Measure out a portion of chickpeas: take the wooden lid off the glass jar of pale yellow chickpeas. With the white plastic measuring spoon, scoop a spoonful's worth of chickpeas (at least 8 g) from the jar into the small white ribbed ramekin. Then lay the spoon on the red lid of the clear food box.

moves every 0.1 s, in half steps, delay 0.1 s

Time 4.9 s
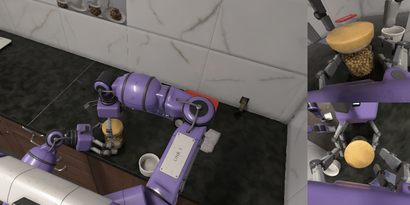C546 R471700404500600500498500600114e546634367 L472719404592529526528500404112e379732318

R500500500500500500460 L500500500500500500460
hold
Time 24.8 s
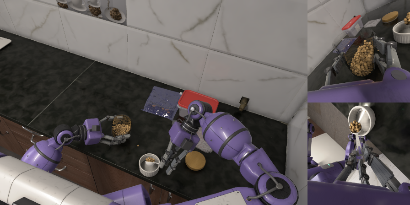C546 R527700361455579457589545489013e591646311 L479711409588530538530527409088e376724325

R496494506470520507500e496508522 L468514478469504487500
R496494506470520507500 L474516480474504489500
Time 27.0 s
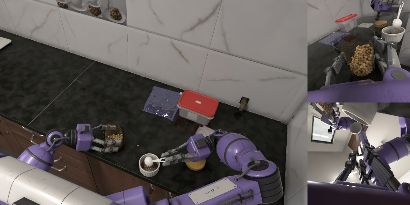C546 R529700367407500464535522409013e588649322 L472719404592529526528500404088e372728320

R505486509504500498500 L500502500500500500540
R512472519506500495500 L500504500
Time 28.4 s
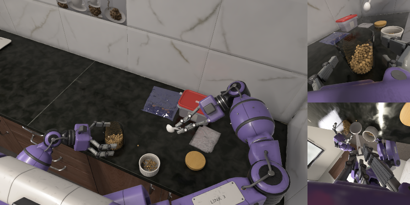C546 R542678391423561480551539424013e588644319 L469718403592529526528500404128e371727319

R520496535524502472500 L447470485
R521504536524500472500 L447466485499500503500
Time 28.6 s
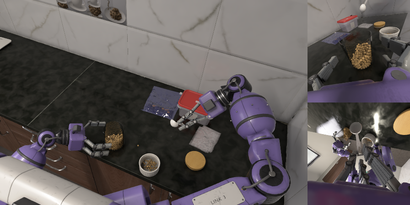C546 R545677394430570486555540427013e588644319 L463715401592529527528500404128e367726317

R522508538525500474500 L458454488498500505500
R520510539525500474500 L470440491497500511500
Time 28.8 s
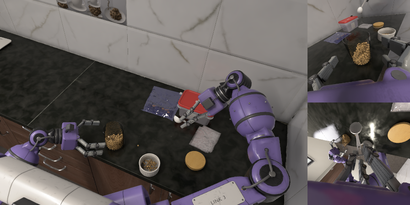C546 R547678399438578493560541431013e588643320 L457711400591531527528500404128e363725316

R522512538524502472500 L484424495495500516500
R521512536524502472500 L495414498493502522500e485422557
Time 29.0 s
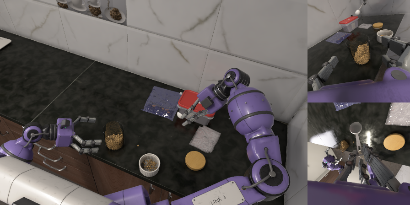C546 R549679403446584500564541434013e587643320 L455704399590535527528500404128e359720317

R521510536526502471500 L502412499494502523500
R524510537526500471500 L503418501495500521500
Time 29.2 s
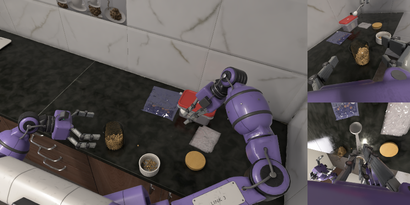C546 R552680407456589508568539438013e587643320 L454694399587543525528500404128e357712323

R524510537525500474500 L500440500495500516500
R525514539525502474500 L498462501497500511500
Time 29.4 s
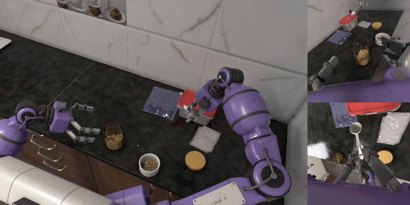C546 R554681411466592517572537441013e588643319 L455685399583550524528500404128e356702330

R527520544524502472500e503508496 L500482500
R533528551524500472500
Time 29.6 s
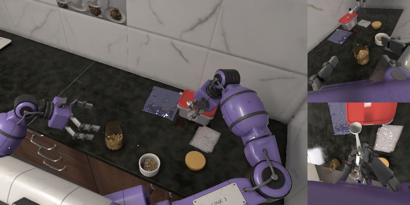C546 R557683416475593526575535444013e588643319 L454682399581553524528500404128e356697333

R535534554525500474500
R537538555525502474500 L501500502
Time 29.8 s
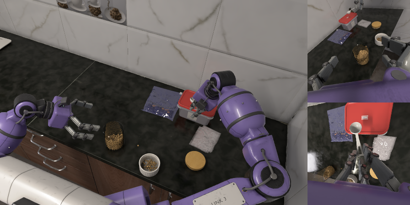C546 R561686422485593534579532447013e588644319 L454682399581553524528500404128e356696333

R536536553525502474500
R535534550523502475500
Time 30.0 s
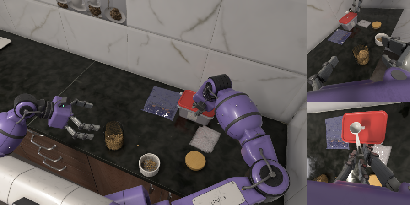C546 R565690428495590542582529450013e588644320 L455682399581553524528500404128e356696333

R526528538517500480500
R517518525511500487500
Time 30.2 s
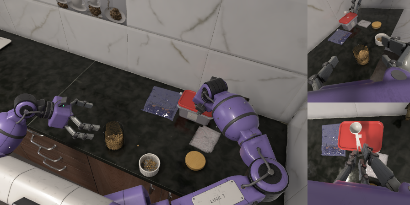C546 R569694433503587549584525452013e587644320 L455682399581553524528500404128e356696333

R508510512
hold
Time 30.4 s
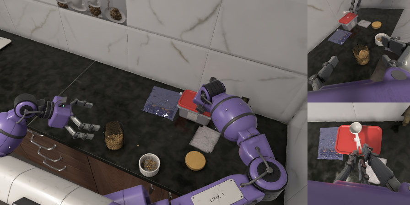C546 R570695435506585552585523452013e587644321 L455682399581553524528500404128e356696333

hold
hold
R502506499
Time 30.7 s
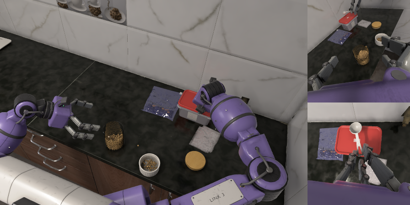C546 R570695435506585552585523452013e587644321 L455682399581553524528500404128e356696333

R502512499
R500520500502500499500
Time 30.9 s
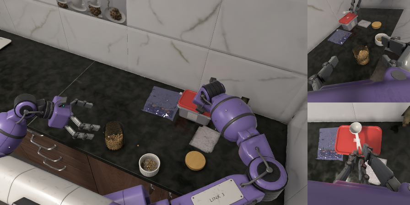C546 R570696435506585552585523452013e587644321 L455682399581553524528500404128e356696333

R499524498
R499524498e502508499
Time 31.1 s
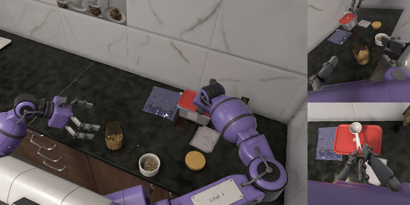C546 R570698435506585553585523452013e587644321 L455682399581553524528500404128e356696333

R500522500e503516501
R501514502e501508502
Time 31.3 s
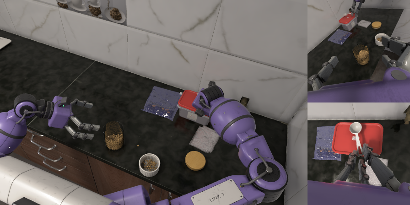C546 R570701435506585553585523452013e588645321 L455682399581553524528500404128e356696333

R500508500500500500525e499500503
Re499500503
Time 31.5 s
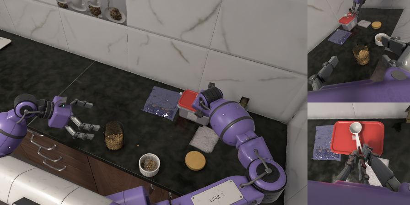C546 R570702435506585553585523453013e588646321 L455682399581553524528500404128e356696333

hold
hold
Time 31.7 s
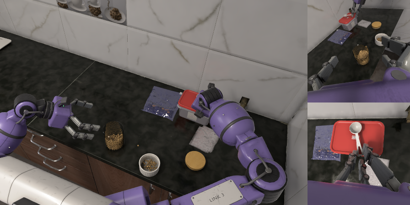C546 R570703435507584553585523453013e588646321 L455682399581553524528500404128e356696333

hold
hold
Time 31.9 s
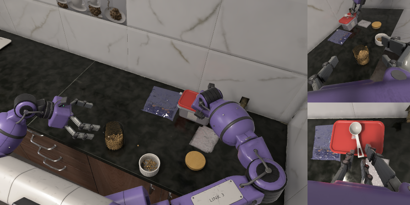C546 R570703435506585553585523452037e588646321 L455682399581553524528500404128e356696333

hold
hold
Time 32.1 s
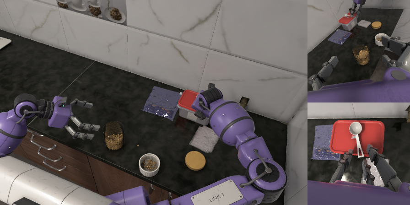C546 R570703435506585553585523452038e588646321 L455682399581553524528500404128e356696333

R501494497
R500484491500500500507
R499470485
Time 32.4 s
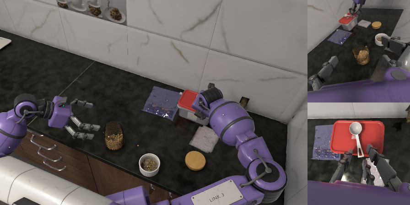C546 R570702435506585553585523452038e588646321 L455682399581553524528500404128e356696333

R498460479500500500519
R496454471502500499500
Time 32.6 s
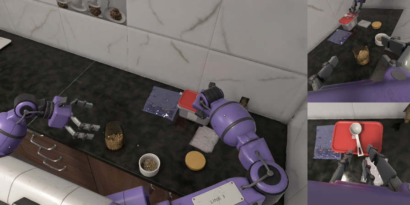C546 R570699433506585553585523452038e588646319 L455682399581553524528500404128e356696333

R496450462506500499540
R493446447513500500539
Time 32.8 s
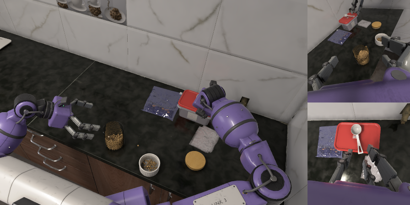C546 R570694430507584553585523453048e589647316 L455682399581553524528500404128e356696333

R493446434520500499540
R492446428523500497532e516522409
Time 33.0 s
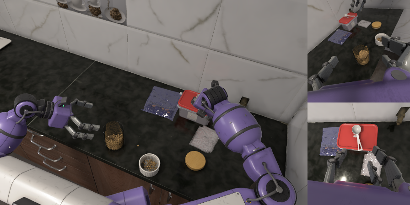C546 R569688424507581558585525454084e591649310 L455682399582553524528500404128e356696333

R491450430523500497525
R493462447517500498500
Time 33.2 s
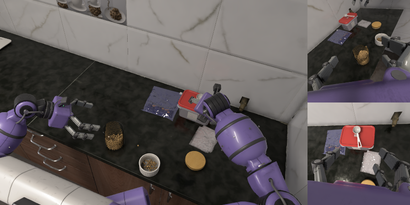C546 R568682416508576565585528456116e593652299 L455682399582553524528500404128e356696333

R496476466509500500500
R497490486
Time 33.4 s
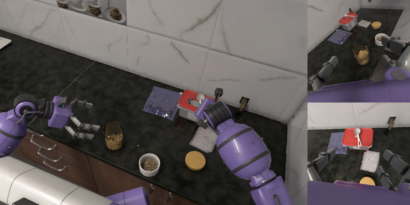C546 R567677410509571570586530458128e594654292 L454682399582553524528500404128e356696333

R499498498501500502500
hold
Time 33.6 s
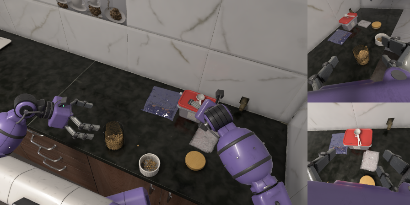C546 R567676408509570571585531458128e594655289 L455682399581553524528500404128e356696333

hold
hold
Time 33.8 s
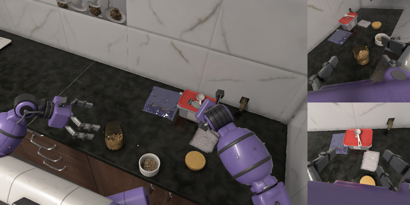C546 R567676408509570571585532458128e594655289 L455682399581553524528500404128e356696333

hold
hold
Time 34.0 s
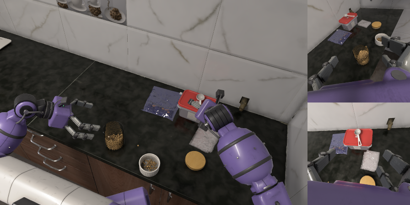C546 R567676408509570571585532458128e594655289 L455682399581553524528500404128e356696333

hold
hold
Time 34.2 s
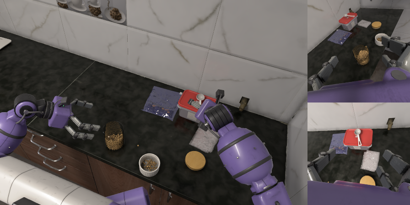C546 R567676408509570571585532458128e594655289 L455682399581553524528500404128e356696333

hold
hold
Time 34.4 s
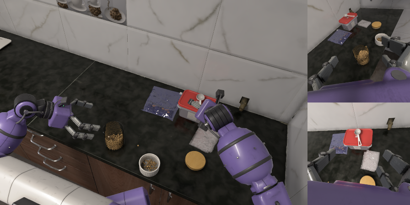C546 R567676408509570571585532458128e594655289 L455682399581553524528500404128e356696333

done
